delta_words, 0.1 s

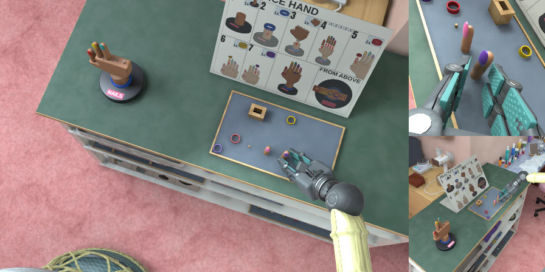R 235 1295 286, -39 73 56, 81 -2 59, 28. Camera 1343, 0 96 27, 100 0 0

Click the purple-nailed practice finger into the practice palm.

R down 3 tipaway 0
